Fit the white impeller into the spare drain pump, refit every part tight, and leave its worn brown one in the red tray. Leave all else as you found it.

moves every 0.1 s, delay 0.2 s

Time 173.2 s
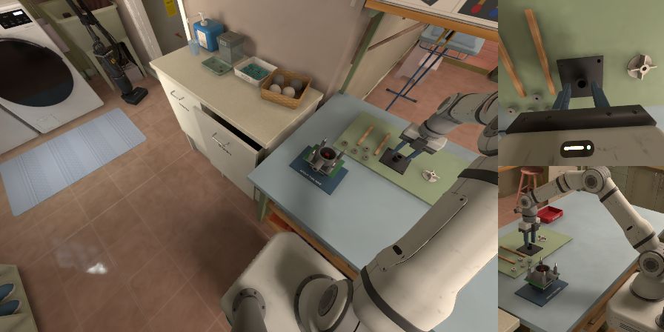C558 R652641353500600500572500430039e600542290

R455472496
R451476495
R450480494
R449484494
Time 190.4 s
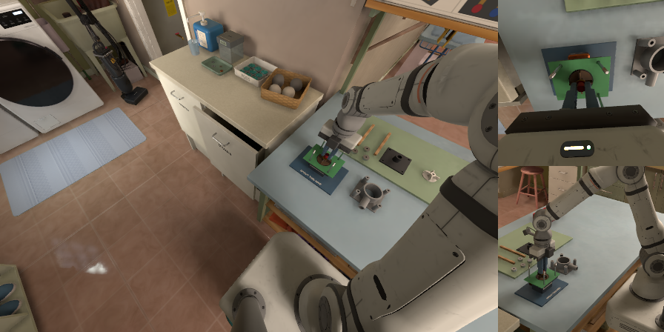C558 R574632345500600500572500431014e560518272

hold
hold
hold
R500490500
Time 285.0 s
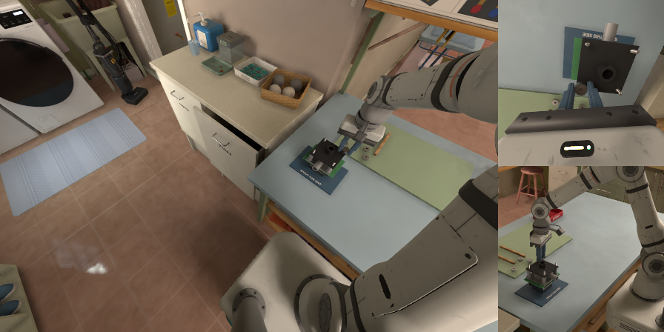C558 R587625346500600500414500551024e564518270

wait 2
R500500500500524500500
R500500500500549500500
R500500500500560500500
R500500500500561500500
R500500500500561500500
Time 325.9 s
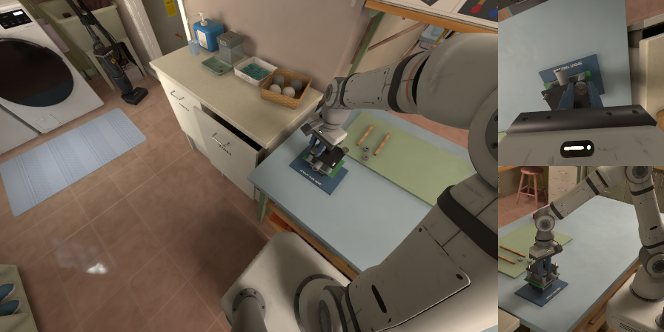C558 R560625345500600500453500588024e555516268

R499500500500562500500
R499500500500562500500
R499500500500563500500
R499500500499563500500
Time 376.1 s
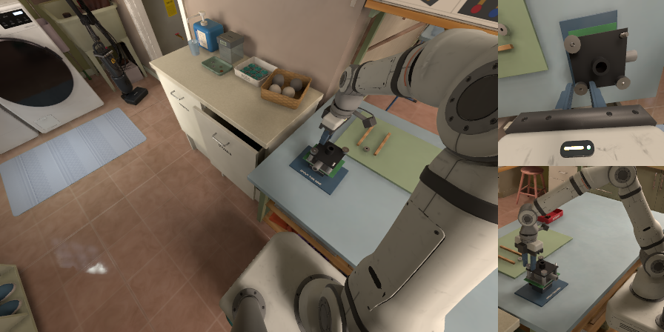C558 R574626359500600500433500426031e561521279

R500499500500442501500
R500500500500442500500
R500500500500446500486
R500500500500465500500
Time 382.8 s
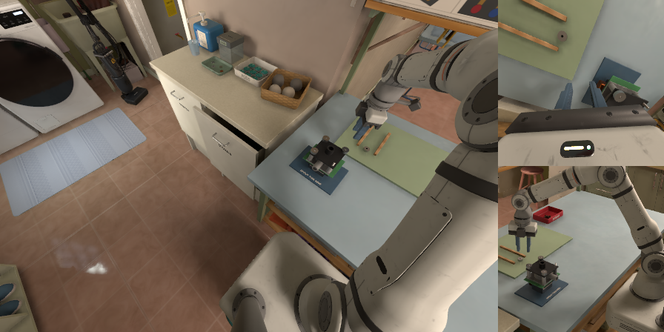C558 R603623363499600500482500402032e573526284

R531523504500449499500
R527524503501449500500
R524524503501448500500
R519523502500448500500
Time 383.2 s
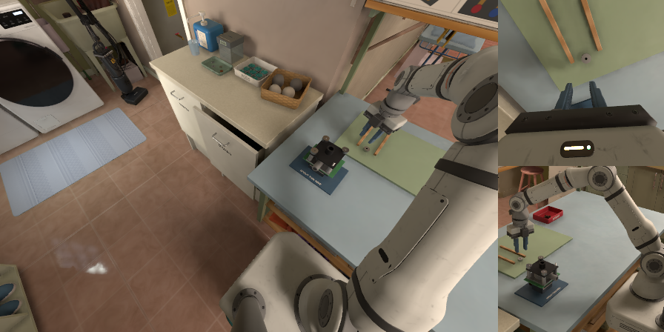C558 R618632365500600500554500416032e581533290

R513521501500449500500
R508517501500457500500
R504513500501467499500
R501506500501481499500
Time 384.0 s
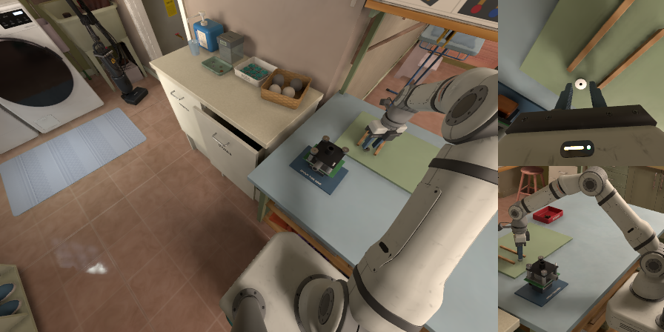C558 R627645366500600500600500507032e588540296

hold
hold
R500506500
R499512499
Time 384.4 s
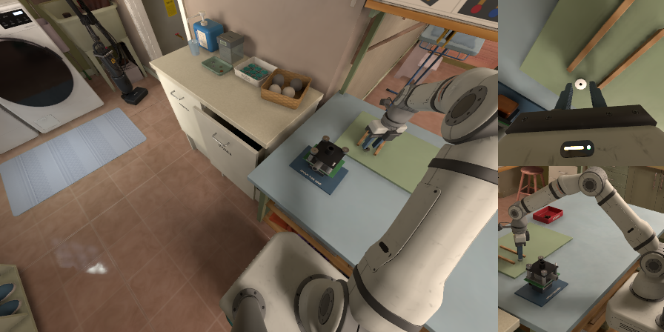C558 R627645366500600500600500507032e588540296

R499513499
R499509500500500500488
R500505500
R500503500
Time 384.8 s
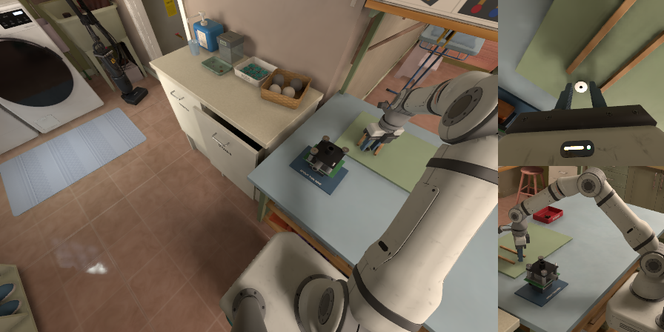C558 R627649366500600500600500506032e589542297

hold
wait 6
R500492499
R499481499500498500500
R492469495500488500500
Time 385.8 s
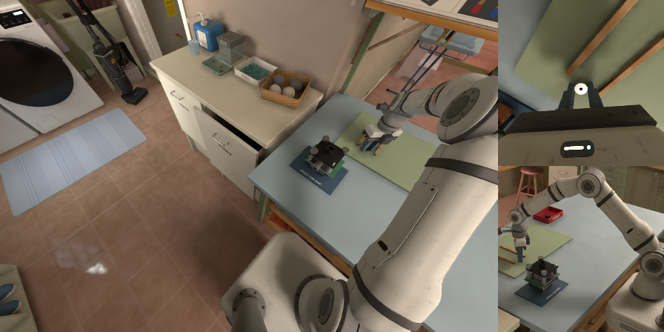C558 R627650366500600500600500506024e589542298

R484462490500475500500
R475461484500463500500
R469464479500454500500
R465469477500450500500
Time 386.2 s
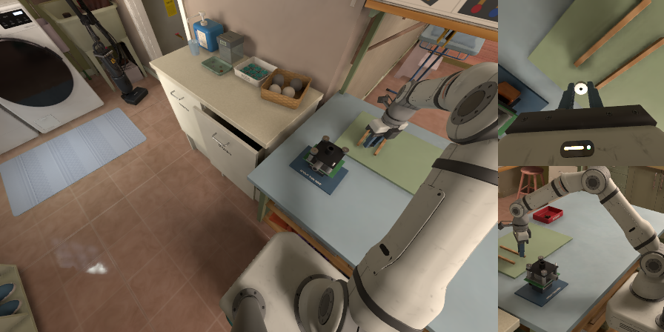C558 R624639364500600500597500524024e585536292

R463472476500450500500
R462475475500450501500
R461477474500450501500
R460479474499449500500
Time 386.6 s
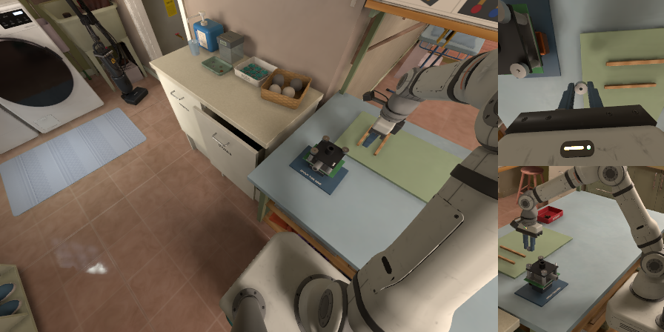C558 R610625355500600500559500581024e575524280

R459481474499449500500
R459484473500450500500
R460486474500450501500
R464489477500450501500
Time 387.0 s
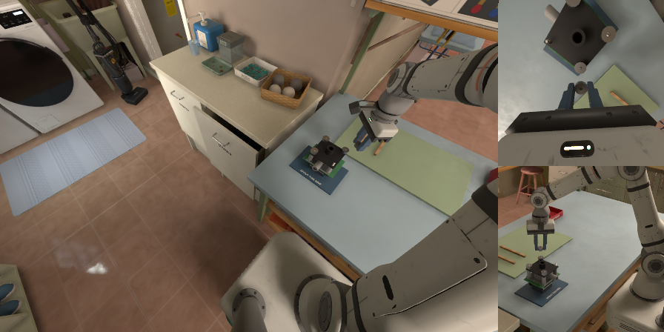C558 R593617344501600500489500599024e565516266

R470493481499451501500
R479498486499458500500
R487501491500467500500
R494501496500481501500
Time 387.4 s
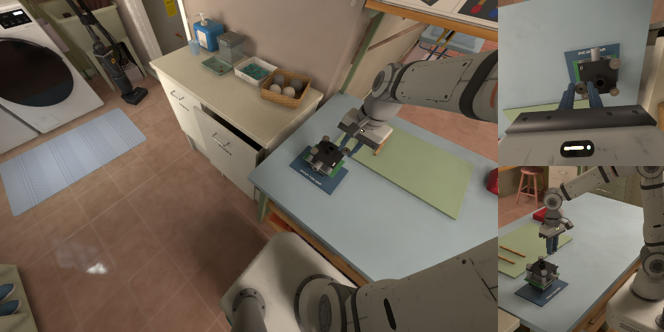C558 R578612334500600500426500567024e558512254

hold
hold
R500500500
hold
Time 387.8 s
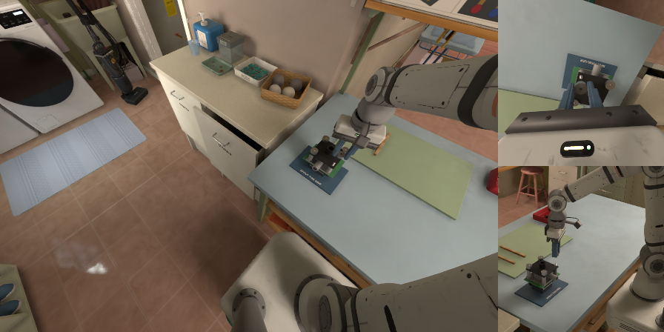C558 R574612332500600500409500541024e557511251

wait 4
R500510500
R499519500
R499520501
R500515500500502500500
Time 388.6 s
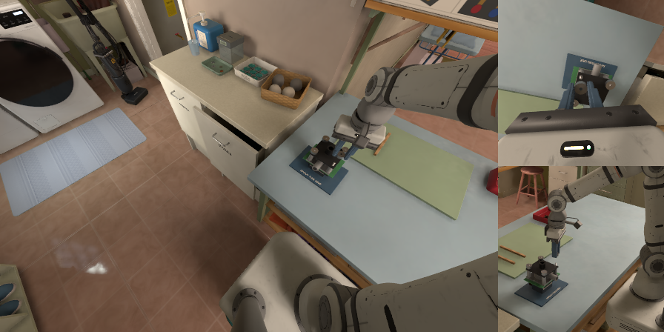C558 R574614332500600500409500541024e557512252

R500511499500512500500
R500509500501523499500
R500509501500529499500
R500509500500528500500
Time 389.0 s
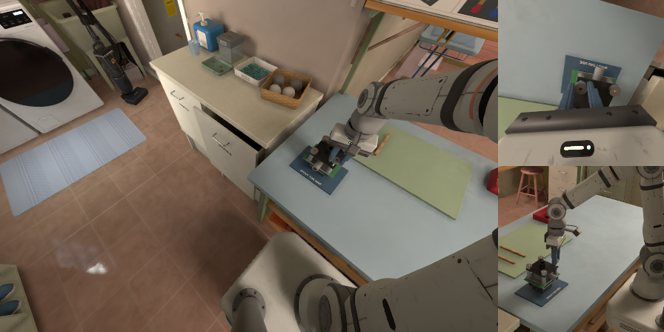C558 R574621332500600500412500548024e558512256

R500506500500517500500
R500501500500506500500
hold
hold
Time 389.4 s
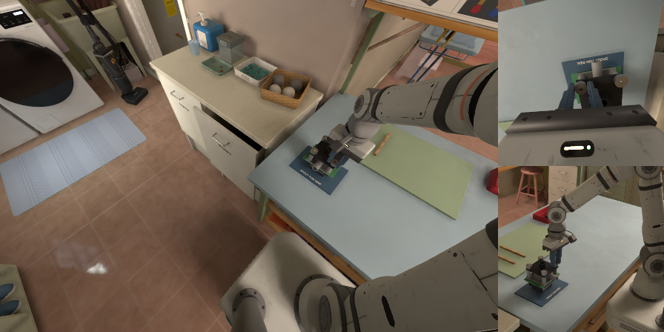C558 R574624332500600500434500575024e558513257

R500501500500524500500
R500501500500549500500
R500501500500560500500
R500501500500561500500
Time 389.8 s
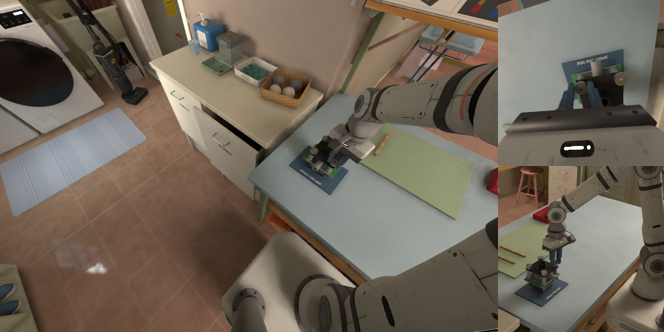C558 R574624332500600500445500584024e558513257

R500501500500562500500
R500501500500562500500
R500501500500562500500
R500501500499561500500
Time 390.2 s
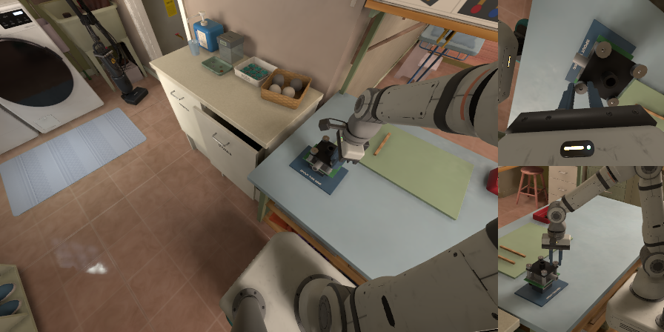C558 R574624332500600500519500598024e558513257

R500501500499561500500
R500501500499562500500
R499501500500562500500
R499501500500561500500
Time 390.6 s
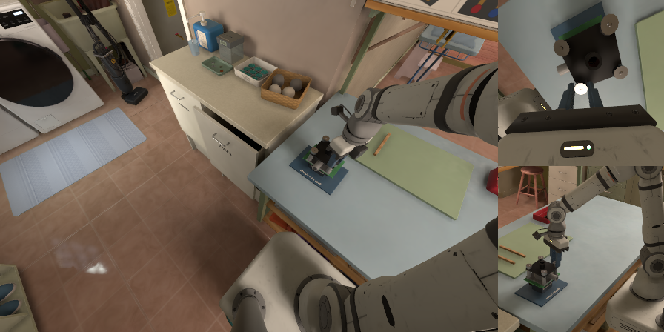C558 R574624332500600500593500537024e559513257

R499501500499561500500
R499501500499562500500
R499501500500562500500
R499501500500561500500
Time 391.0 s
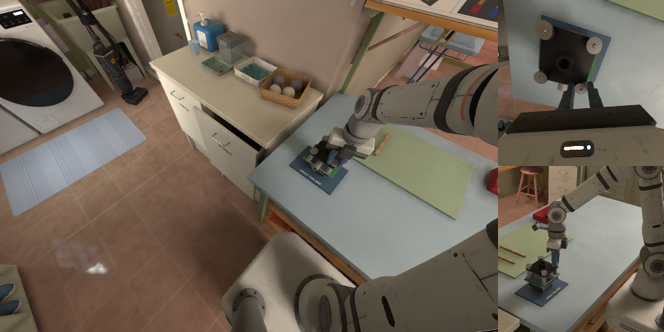C558 R574624332500600500587500451024e558513257

R499501500500561500500
R499501500500562500500
R499501500499562500500
R499501500499561500500
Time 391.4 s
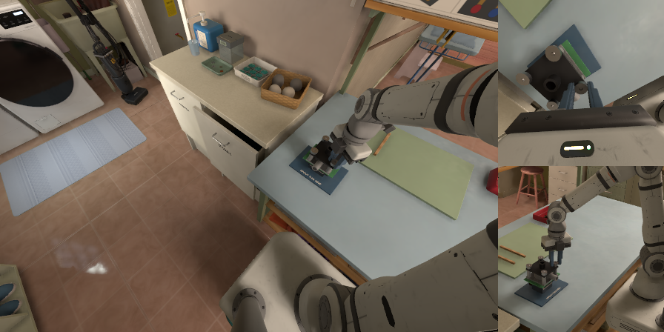C558 R574624332500600501516501401024e558513257

R499501500500561500500
R499501500500561500500
R499501500500562500500
R499501501500558500510
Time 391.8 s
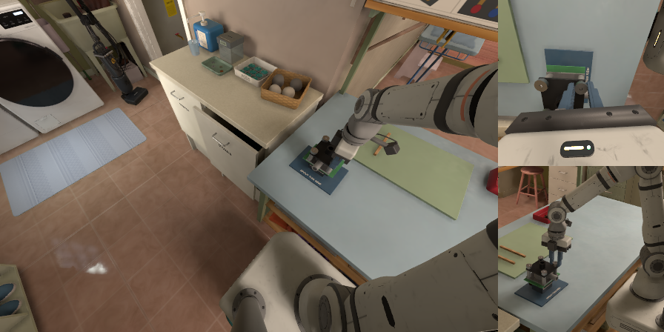C558 R574624332500600500442500419024e558513257

R499501501500537500507
R499501501500511500500
R499501501500479500500
R500500500500453500500
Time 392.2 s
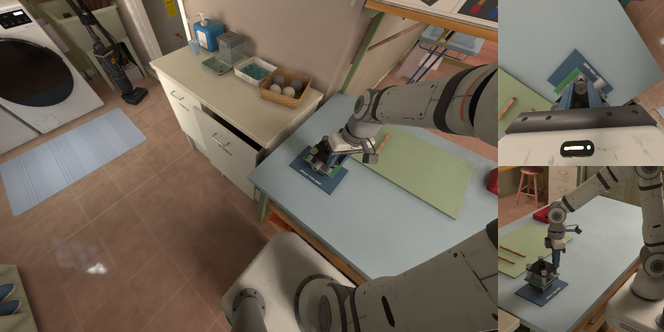C558 R574624332500600500400500492024e558513257

R500500499500441500500
R500500500500439500500
R500500500500439501500
R500499500500439501500
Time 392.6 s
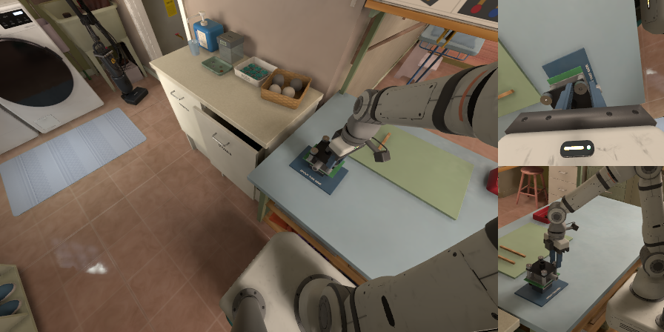C558 R574624332500600500418500442031e558513257

R500499500500439500500
R500500500500439500500
R500500500500439500500
R500500500500439500500
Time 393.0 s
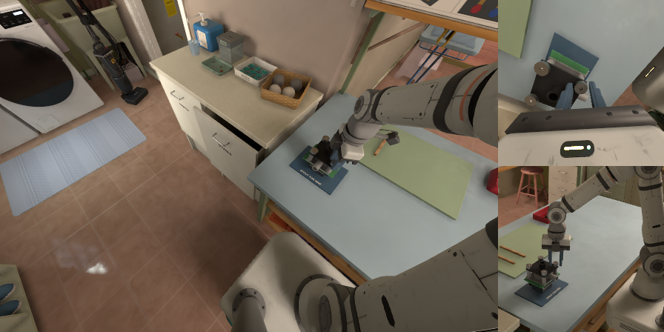C558 R574624332500600500493500400031e558513257

R500500500500439500500
R500500500500439500500
R500500500500439501500
R500500500500439501500
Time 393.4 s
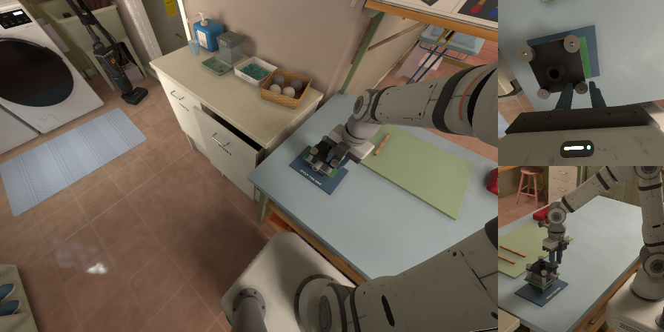C558 R574624332500600500573500432031e558513258

R500500500500439500500
R500500500500439500500
R500499499500439500500
R500500499500439500500
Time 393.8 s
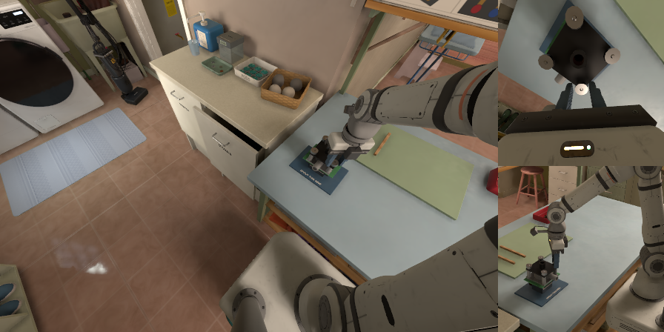C558 R574624332500600500599500513031e558513258

R500500500500439500500
R500500500500439500500
R500500500500439500500
R500500500500439501500
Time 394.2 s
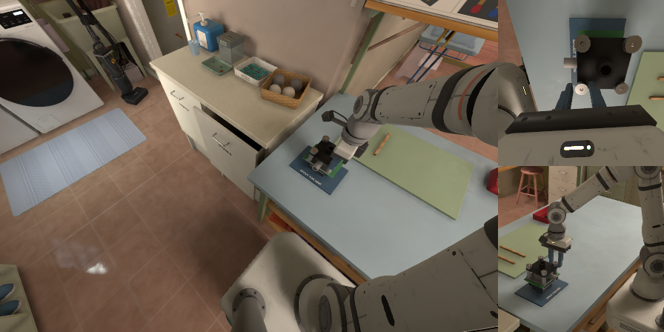C558 R574624332500600499552500585031e558513258

R500500500500439501500
R501500500501439500500
R500499500501439500500
R500499500500443500489
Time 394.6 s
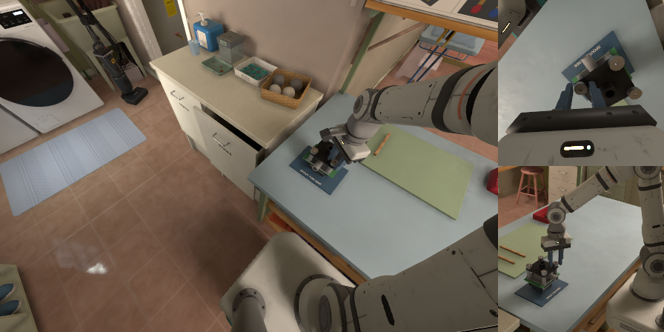C558 R574624332500600499467501594031e558513258

R500500500500463500500
R500500500500485500500
hold
hold
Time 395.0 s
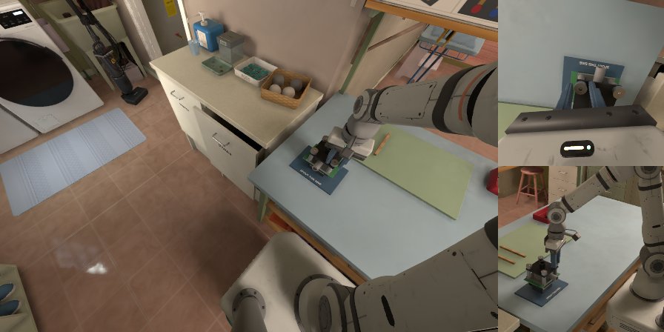C558 R574624332500600500411500546026e558513257

R499500500500500500500
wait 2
R499500500500525500500
R499500500500549500500
R499500500500560500500
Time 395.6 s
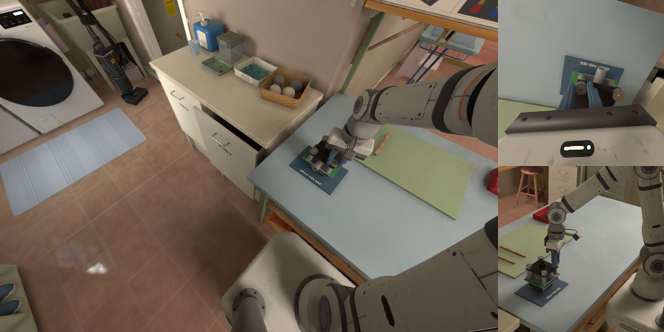C558 R574624332501600500410501544023e558513258

R499500500500562500500
R499500500500562500500
R499500500500562500500
R499500500500562500500
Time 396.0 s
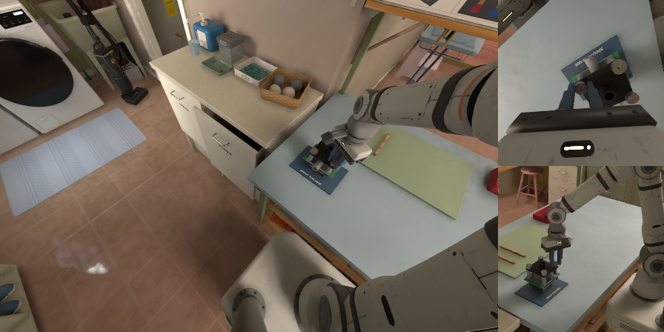C558 R574624332500600500477500597023e558513258

R499500500500562500500
R499500500500562500500
R499500500499562500500
R499500500499562500500
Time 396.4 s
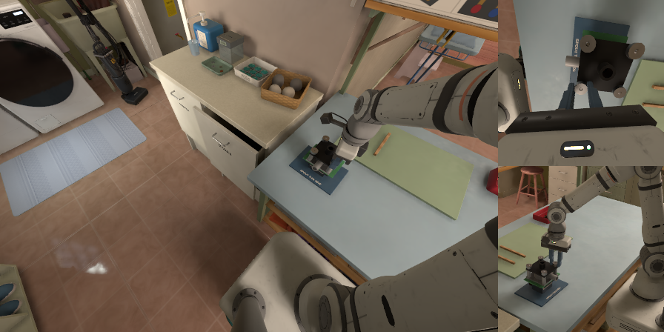C558 R574625332500600500561500580023e558513258

R499500500500562500500
R499500500500562500500
R499500500500562500500
R499500500500562500500
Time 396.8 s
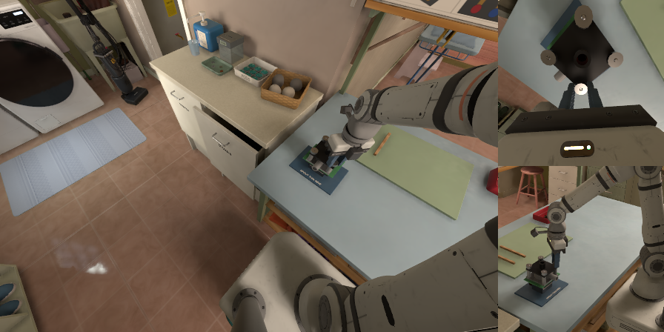C558 R574625332500600500600500503023e558513258

R499500500499562500500
R499500500499563500500
R499500500499563500500
R499500500500562500500
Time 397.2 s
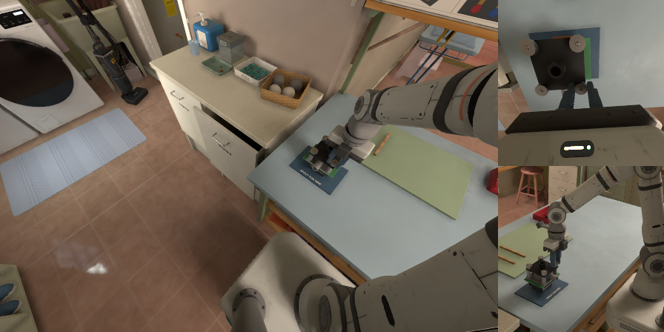C558 R574625332500600500574501432023e558513258

R499500500500562500500
R499500500499562500500
R499500500499562500500
R499500500500562500500
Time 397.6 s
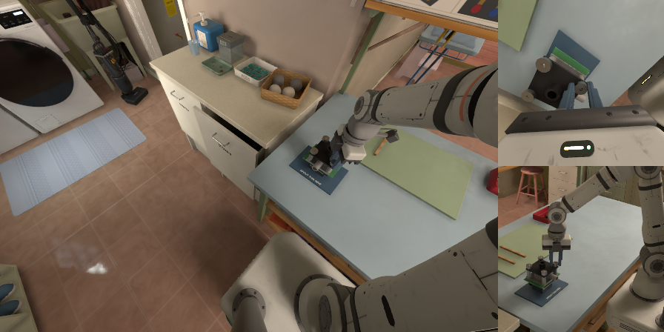C558 R574625332500600501482500402023e558513257

R499500500500562500500
R499500500500562500500
R499500500500558500510
R499500500500538500507
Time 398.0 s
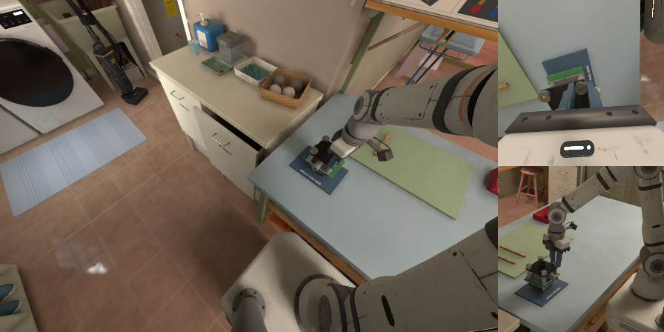C558 R574625332500600500413500451023e558513257

R499500500500512500500
R499500500500479500500
R500499500500454500500
R501499500500442500500
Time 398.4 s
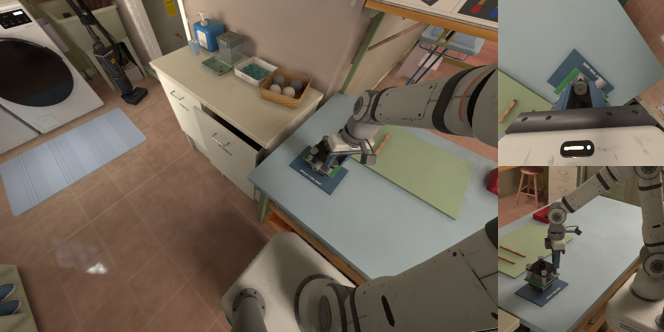C558 R574625332500600500401500488030e558513257

R500500500500439500500
R500500500500439500500
R500500500500439500500
R500500500500439500500
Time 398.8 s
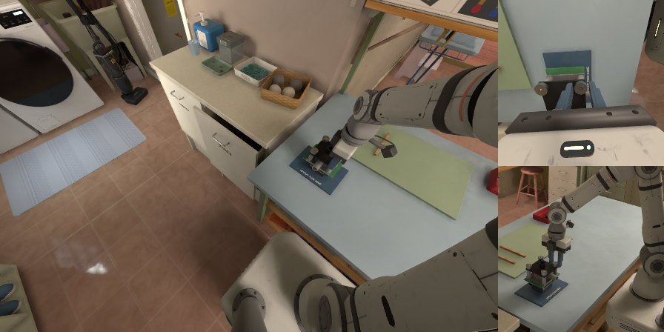C558 R574625332500600500433500426030e558513257

R500500500500439500500
R500500500500439500500
R500500500500439500500
R500500500499439500500
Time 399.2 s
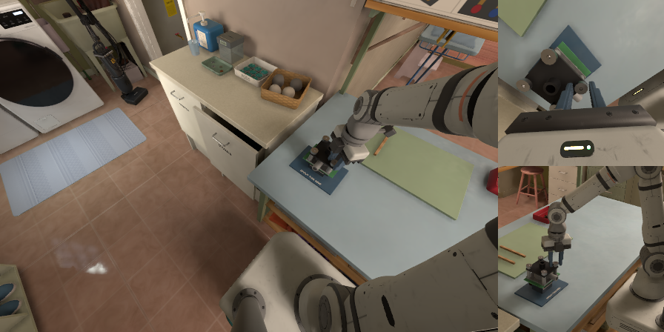C558 R574625332500600501526500403030e558513257

R500500500499439500500
R500499500500439501500
R500499500500439501500
R500500500500439500500
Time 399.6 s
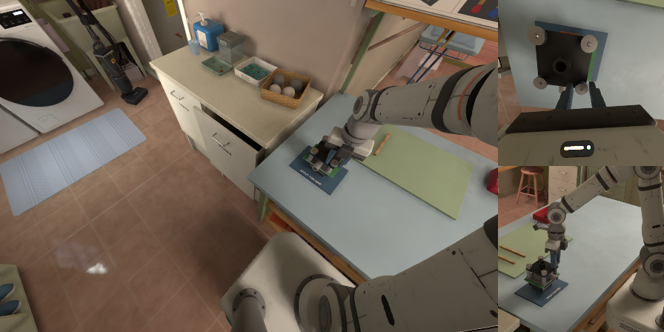C558 R574625332500600500591500459030e558513258

R500501500500439500500
R500500499500439500500
R500499499500439500500
R500500500500439500500
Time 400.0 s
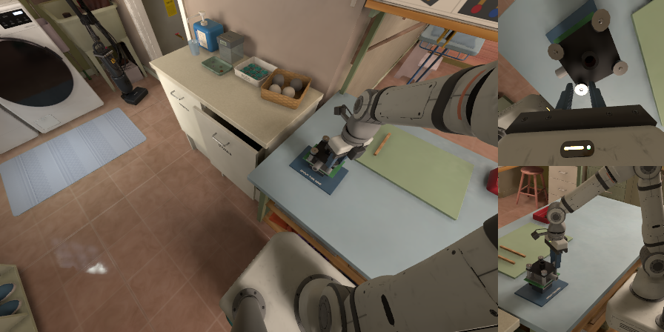C558 R574625332500600500589500545030e559513258

R500500500500439501500
R500500500500439501500
R500500500501439500500
R500500500501439500500
